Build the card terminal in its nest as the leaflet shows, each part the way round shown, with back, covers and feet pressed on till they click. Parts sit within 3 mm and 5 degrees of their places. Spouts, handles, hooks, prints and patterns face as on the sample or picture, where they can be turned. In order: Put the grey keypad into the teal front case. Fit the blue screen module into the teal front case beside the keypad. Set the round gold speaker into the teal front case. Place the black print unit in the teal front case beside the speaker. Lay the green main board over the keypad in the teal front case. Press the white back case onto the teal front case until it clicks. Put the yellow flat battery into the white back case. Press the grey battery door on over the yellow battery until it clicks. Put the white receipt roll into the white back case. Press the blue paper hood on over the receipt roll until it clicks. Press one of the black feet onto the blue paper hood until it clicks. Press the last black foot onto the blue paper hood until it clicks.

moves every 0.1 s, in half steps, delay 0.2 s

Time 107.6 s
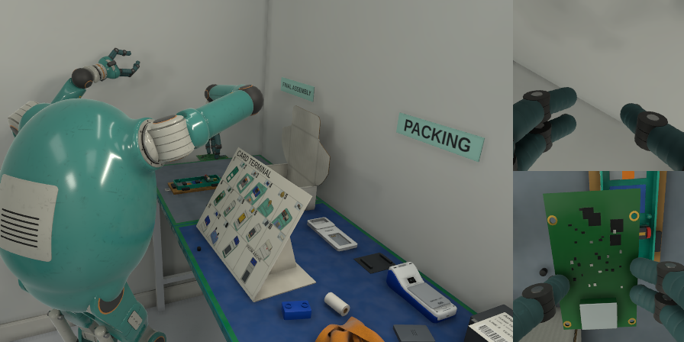C520 R462622633499600501460498591045t500469646i512532647m488532647e499555565 L379538669554477581441421517033t500526646i512476647m488475647e302609607

R431572507
R449574501
R472572496
R486556497
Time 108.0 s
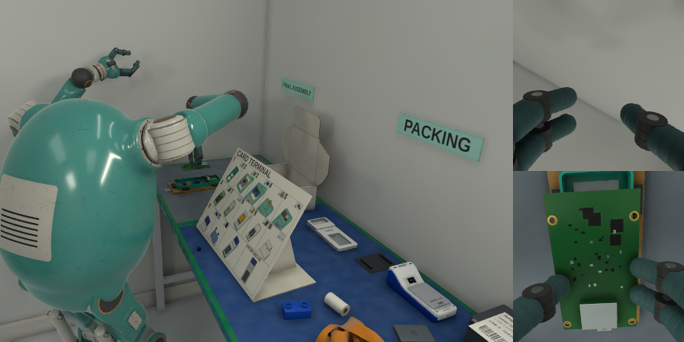C520 R445635636499600502460498591045t500469646i512532647m488532647e487561573 L379537669554477581441421517033t500526646i512476647m488475647e302609607

R497530499
hold
R500500500
hold
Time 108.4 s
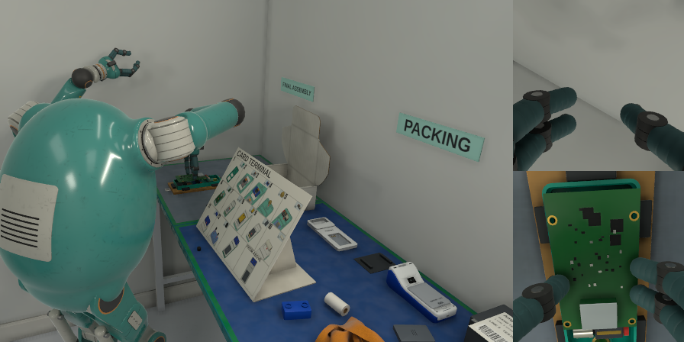C520 R443645636499600502460498592045t500469646i512532647m488532647e485568575 L379538669554477581441421517033t500526646i512476647m488475647e302609607

R500500500
R499508498
R499516498
R499516498
R500510500
R500508500
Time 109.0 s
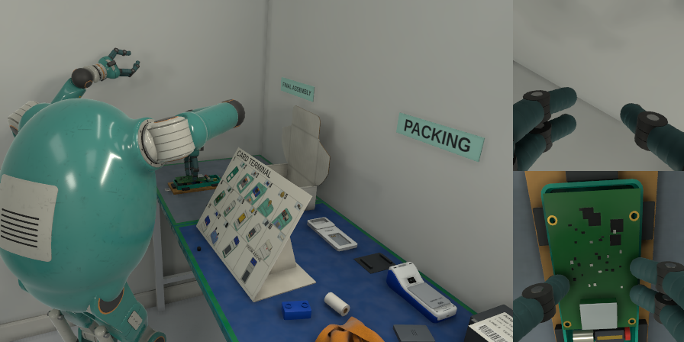C520 R442647635499600502460498591045t500469646i512532647m488532647e485569575 L379538669554477581441421517033t500526646i512476647m488475647e302609607

R500508500
hold
hold
hold
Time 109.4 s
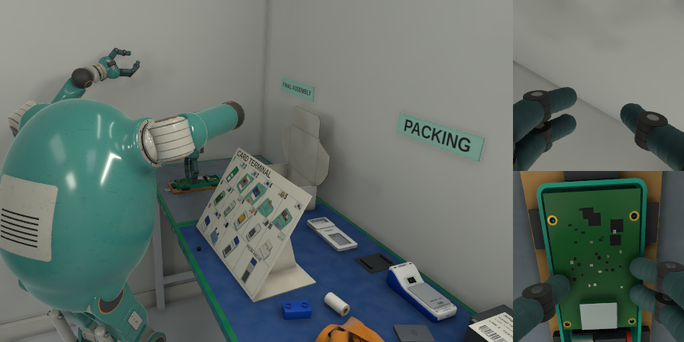C520 R442649635499600502460498591045t500469646i512532647m488532647e484571575 L379538669554477581441421517033t500526646i512476647m488475647e302609607

R500500500t500504499i500496499m500496499
Rt500501499i500499499m500499499
Rt500497500i500502500m500502500
Rt500496500i500503500m500503500
Rt500495500i500503500
hold
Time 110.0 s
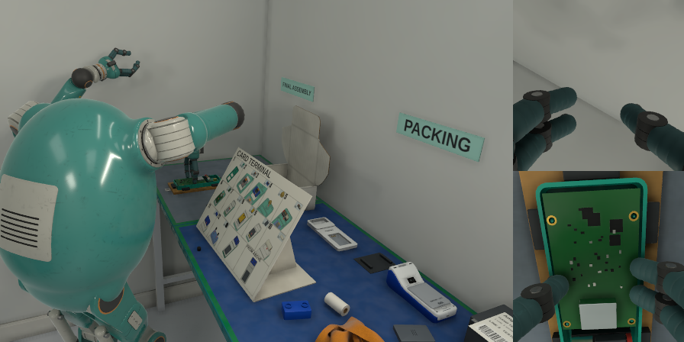C520 R442649635499600502460498591046t500468645i512532646m488532646e484571575 L379538669554477581441421517033t500526646i512476647m488475647e302609607

Rt500496500
Rt500496500
R502498499t500495500
R502496499t500495501
R500490500t500498501
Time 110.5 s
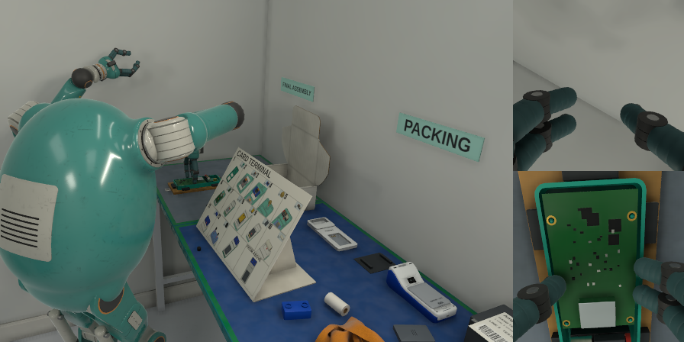C520 R442649636499600502460498591051t500466645i512535646m488534647e484571575 L379538669554477581441421517033t500526646i512476647m488475647e302609607

R498482501t500501500
R498482501t500502500
hold
hold
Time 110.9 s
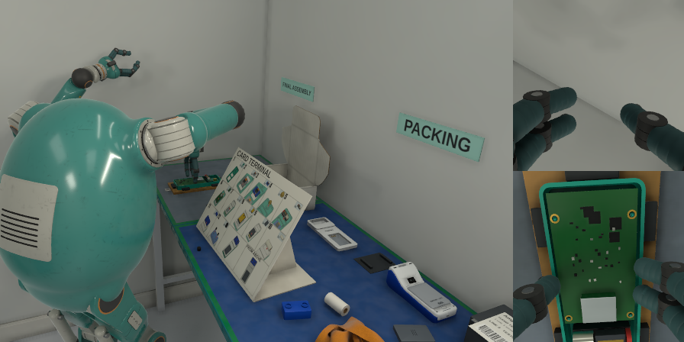C520 R442647635499600502460498591055t500462646i512535646m488534647e485570575 L379538669554477581441421517033t500526646i512476647m488475647e302609607

hold
R500498500t500492500i500509500m500509500
R500490500500498500500t500484500i500517500m500517500
R503462498500492500500t500485500e503472498
R509434495500486500500
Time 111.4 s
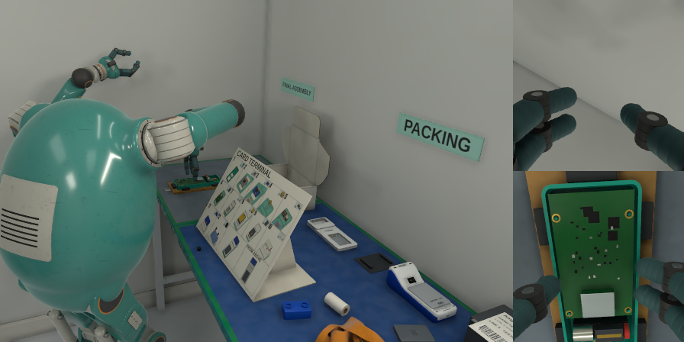C520 R442646635499600502460498591062t500460646i512539647m488538647e485569575 L379538669554477581441421517033t500526646i512476647m488475647e302609607

R522414486500480500500
R535412473497476499500
R556418461499474498500m500501500
R568434451500474500500e568456446
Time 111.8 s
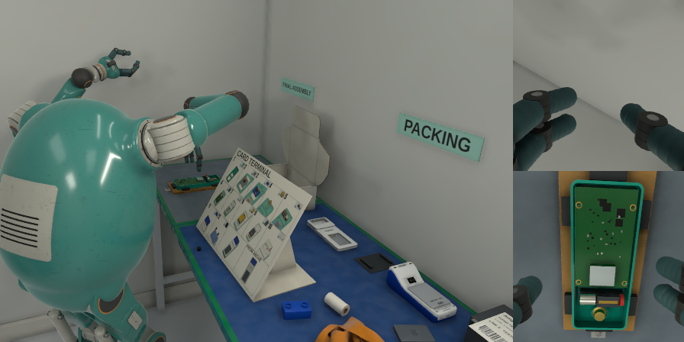C520 R446631633499600502449498586086t500448646i512551647m488551647e488561573 L379538669554477581441421517033t500526646i512476647m488475647e302609607

R578448443498474501500e572464437
R584462439498474501500e570476431
R586470438500474500500
R588478436497474499500
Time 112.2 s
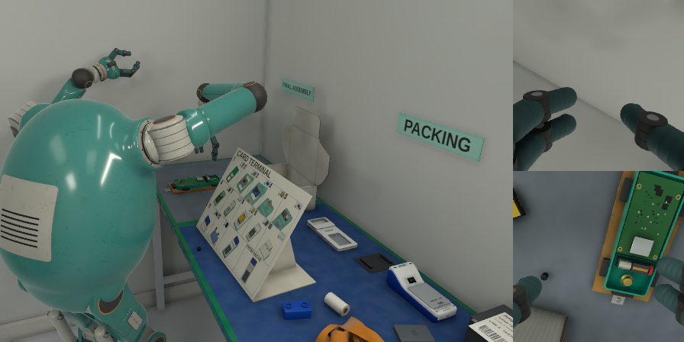C520 R461618622498600501433498574086t500448646i512551647m488551647e502552562 L379538669554477581441421517033t500526646i512476647m488475647e302609607

R589484435497474499500
R589486435498474501500
R589492435500474500500e545494416
R589494435499474498500e538492413
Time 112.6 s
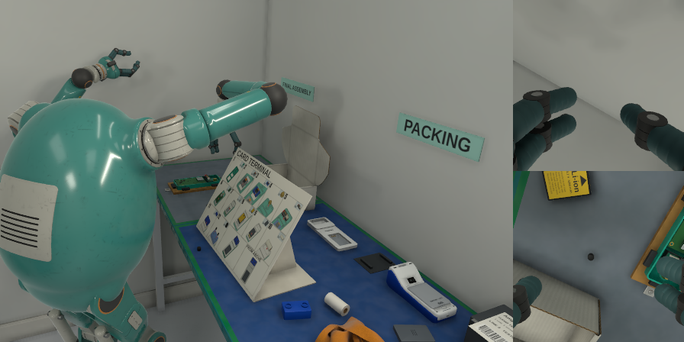C520 R480613608498600501420498560086t500448646i512551647m488551647e516550545 L379538669554477581441421517033t500526646i512476647m488475647e302609607

R588494434499474498500e532496415
R588496434498474501500e526498416
R589502435498474501500
R590500437499474498500
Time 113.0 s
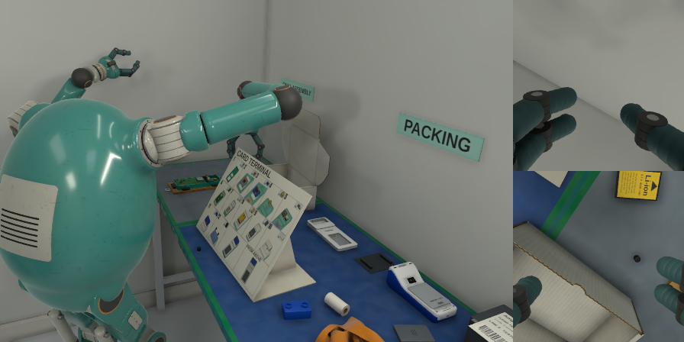C520 R499611594498600501410498543086t500448646i512551647m488551647e525549526 L379538669554477581441421517033t500526646i512476647m488475647e302609607

R589504435499474498500
R589504435500474500500
R589508435500474500500
R588510436499474498500
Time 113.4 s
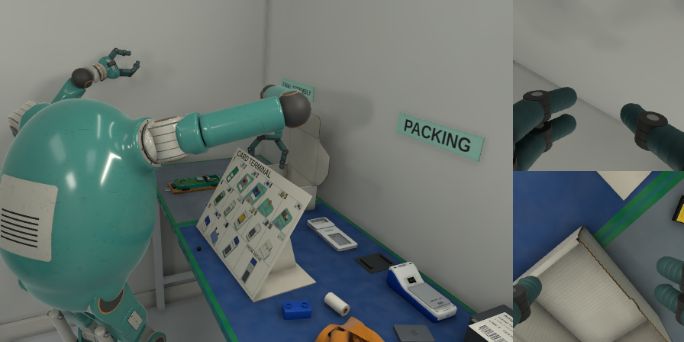C520 R519612580498600500403498524086t500447646i512551647m488551647e528549508 L379538669554477581441421517033t500526646i512476647m488475647e302609607

R589514435499474498500
R589516435500474500500
R587520435500474500500
R585526436499472498500
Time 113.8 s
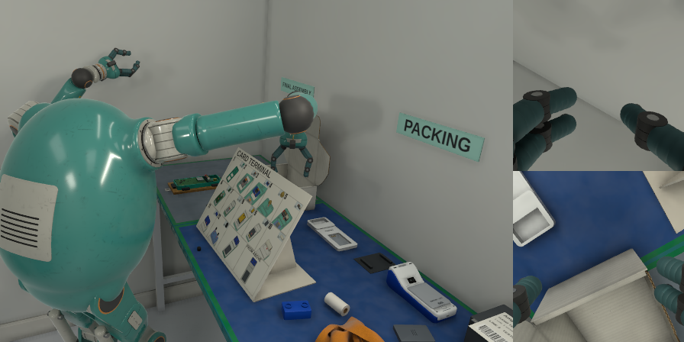C520 R538614566498600500400498506086t500447646i512551647m488551647e528550494 L379538669554477581441421517033t500526646i512476647m488475647e302609607

R584536439499472498500
R582544442500474500500
R572560446500474500500
R562572452499474498500
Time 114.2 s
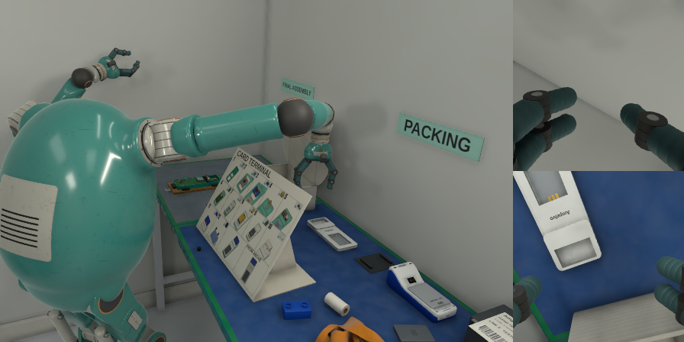C520 R557621553498600500401498486086t500447646i512551647m488551647e527550486 L379538669554477581441421517033t500526646i512476647m488475647e302609607

R546582467499474498500
R528584480500476500500
R514574489500482500500e506516522
R507558496502486499500
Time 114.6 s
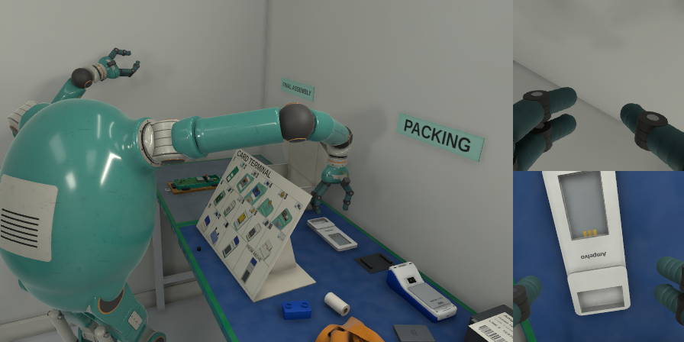C520 R568637544498600499406498467086t500447646i512551647m488551647e528553487 L379538668554477581441421517033t500526646i512476647m488475647e302609607

R502530499
hold
hold
hold
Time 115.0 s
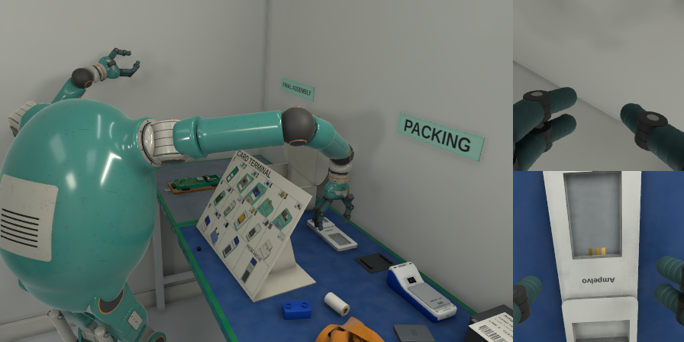C520 R570647543498600500409498459086t500447646i512551647m488551647e529556490 L379538669554477581441421517033t500526646i512476647m488475647e302609607

R499514503
R500528504
R499532503
R500528500
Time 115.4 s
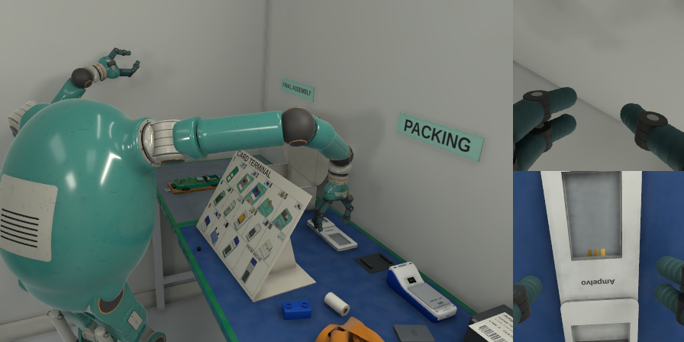C520 R570649543498600500409498460086t500447646i512551647m488551647e529556491 L379538669554477581441421517033t500526646i512476647m488475647e302609607

R500524500
R500518500
hold
hold
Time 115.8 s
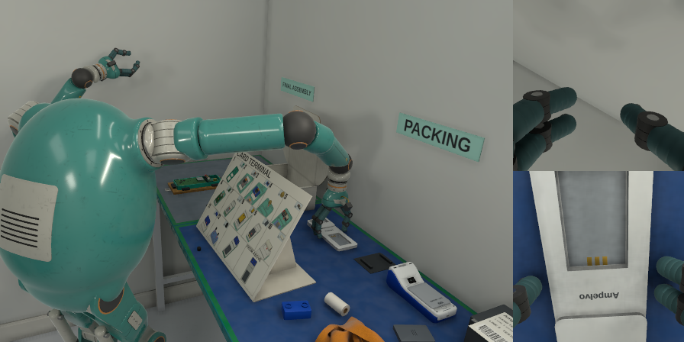C520 R570655543498600500408498460086t500447646i512551647m488551647e530559493 L379538669554477581441421517033t500526646i512476647m488475647e302609607

hold
Rt500505500i500495500m500495500
hold
Ri500495500m500495500
Rt500502500i500495500m500495500
Rt500502500i500495500m500495500
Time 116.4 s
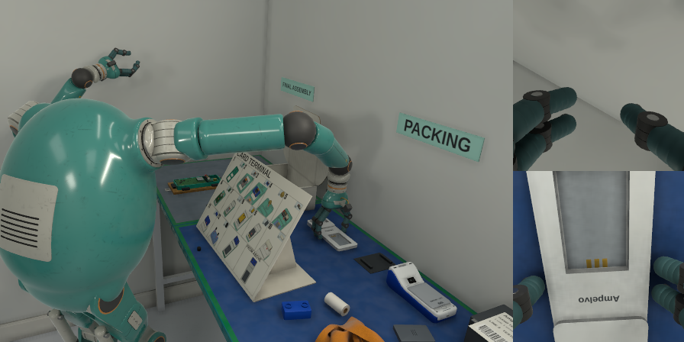C520 R570656543498600500408498460080t500451646i512548646m488548647e530559493 L379538669554477581441421517033t500526646i512476647m488475647e302609607

Ri500495500m500495500
Rt500499500i500495500m500495500
Rt500504500i500497500m500497500
Rt500514499i500491499m500491499
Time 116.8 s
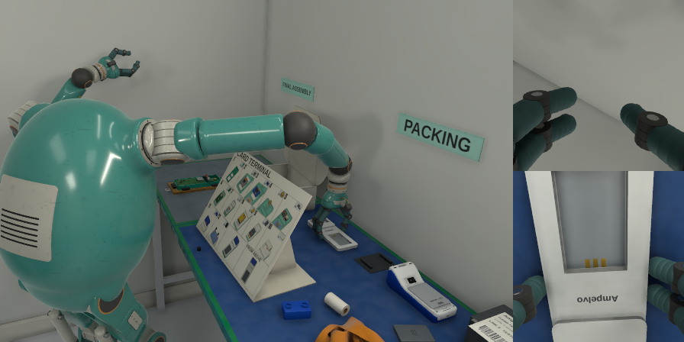C520 R570656543498600500408498460074t500452646i512544647m488544647e530559493 L379538669554477581441421517033t500526646i512476647m488475647e302609607

Rt500523497i500486498m500486498
Rt500523497i500484498m500484498
Rt500525496i500481497m500481497
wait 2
R500496500i500481498
R500488500
R500480500
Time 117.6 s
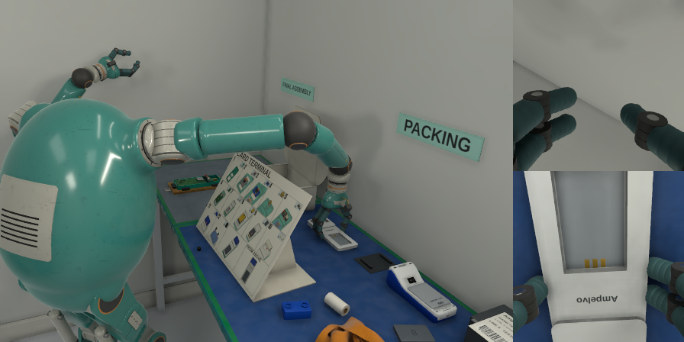C520 R570656543498600500408498460070t500454645i512542646m488542646e530559493 L379538669554477581441421517033t500526646i512476647m488475647e302609607

R500472500500502500500
R498452501500508500500
R494430506500516500500
R482412516500522500500
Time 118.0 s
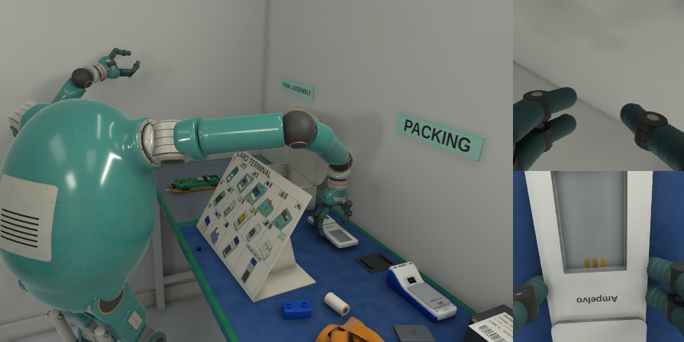C520 R570652543498600500408498460070t500454645i512542646m488542646e530558492 L379538669554477581441421517033t500526646i512476647m488475647e302609607

R466406525498526501500
R449414536498528501500
R435428547500528500500
R424442556500528500500
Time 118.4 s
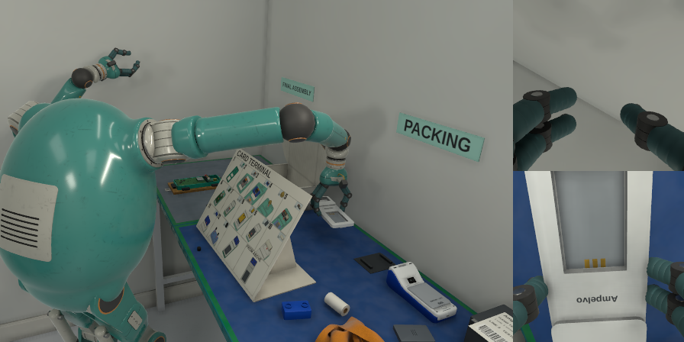C520 R566634546498600500403498474070t500454645i512542646m488542646e528553487 L379537668554477581441421517033t500526646i512476647m488475647e302609607

R418454562500528500500
R415466564500528500500
R412472566500528500500e504494540
R411478565500528500500
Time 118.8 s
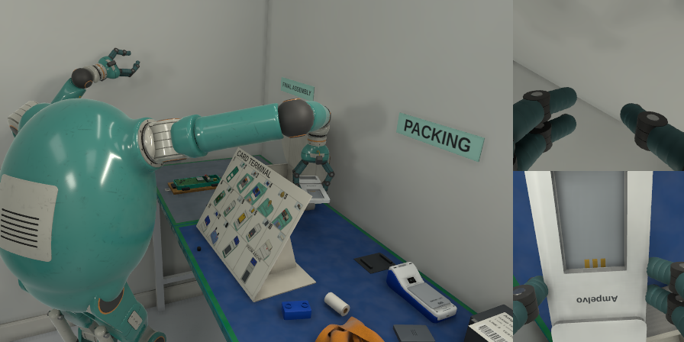C520 R550621558499600500400499495070t500454645i512542646m488542646e528550488 L379538669554477581441421517033t500526646i512476647m488475647e302609607

R410482567501528502500
R411486565499528503500
R411488565499528503500
R410492567500528500500
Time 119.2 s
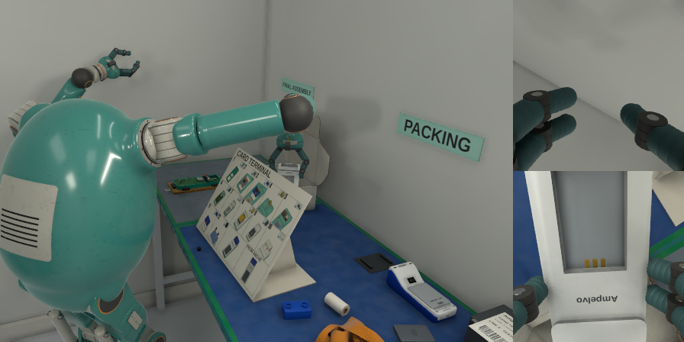C520 R531616572499600500401499516070t500454645i512542646m488542646e528550497 L379538669554477581441421517033t500526646i512476647m488475647e302609607

R410494567500528500500e492496578
R410494567501528502500e485492582
R409496566503528501500
R409502566502530499500
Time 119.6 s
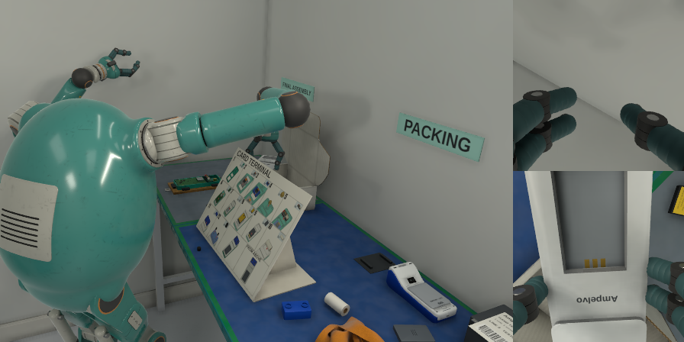C520 R511614586499600500407499536070t500454645i512542646m488542646e528550513 L379538669554477581441421517033t500526646i512476647m488475647e302609607

R410502567500528500500
R410506567501528502500e463502589
R411510565501528502500e456500586
R411514565500528500500e449502585
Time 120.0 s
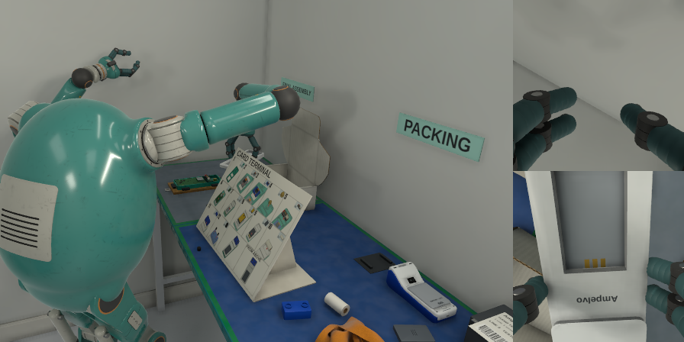C520 R492614600499600500416499555070t500454645i512542646m488542646e523550532 L379538669554477581441421517033t500526646i512476647m488475647e302609607

R412518564502528499500e444508584
R415528564502528499500e441514579
R416540561501528502500e437522577
R424552556503526501500
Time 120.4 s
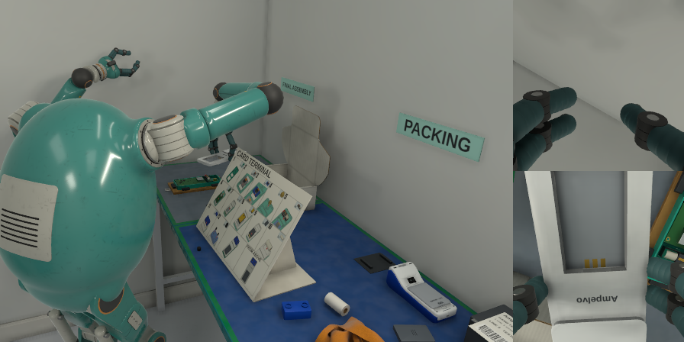C520 R472617614499600501429499571070t500454645i512542646m488542646e512551551 L379537669554477581441421517033t500526646i512476647m488475647e302609607

R433566548502526499500
R451580535500526500500
R469584522501524502500
R483576511503520501500e482538516
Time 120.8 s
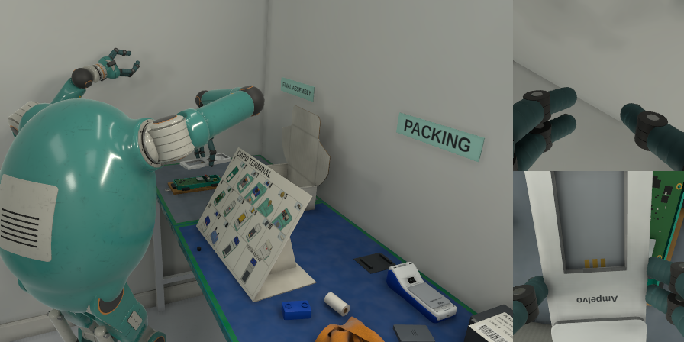C520 R455628627499600501445499584070t500454645i512542646m488542646e498557566 L379538669554477581441421517033t500526646i512476647m488475647e302609607

R493558504502514499500e489526509
R499530503e495512503
R502512499500502500500
hold
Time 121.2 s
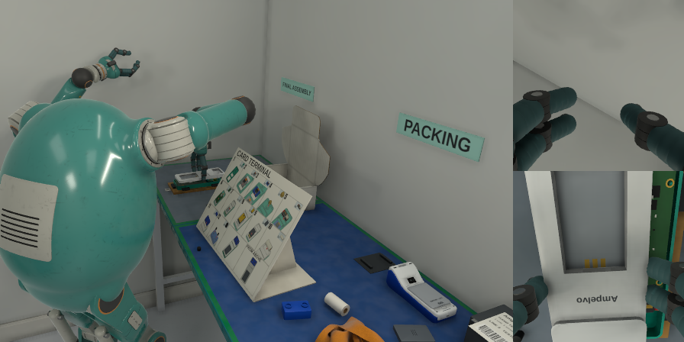C520 R451644630500600501459499591070t500454645i512542646m488542646e493566570 L379537669554477581441421517033t500526646i512476647m488475647e302609607

hold
R493502511
R486502523
R485504528
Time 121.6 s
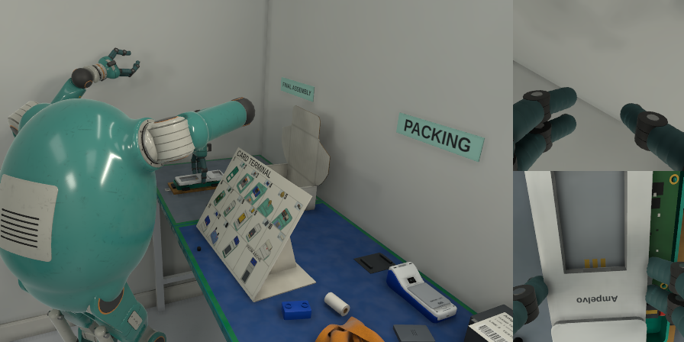C520 R451645630500600501460499592070t500454645i512542646m488542646e493566571 L379538669554477581441421517033t500526646i512476647m488475647e302609607

R486504527
R488508522
R491510515
R495512508
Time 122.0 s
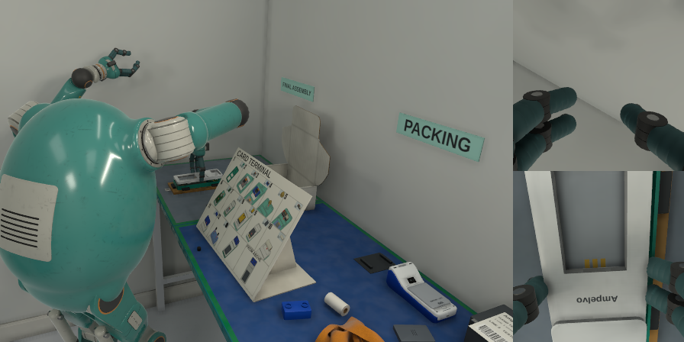C520 R448646635499600501460499592070t500454645i512542646m488542646e487568574 L379538669554477581441421517033t500526646i512476647m488475647e302609607

R499510503
R500508500
R500508500
hold
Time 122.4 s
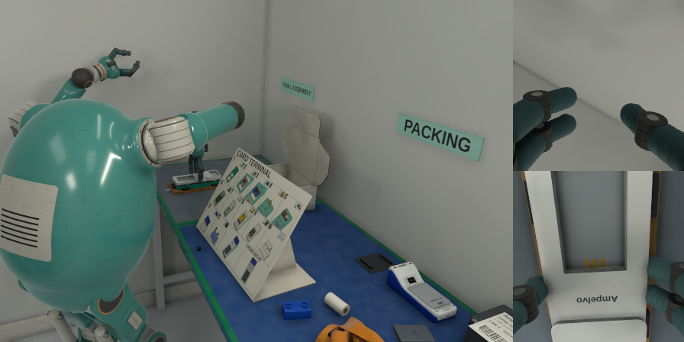C520 R447648638500600501460499591070t500454645i512542646m488542646e485571575 L379538669554477581441421517033t500526646i512476647m488475647e302609607

hold
R504504500
R506502501
R503506501500502500500
R499508498
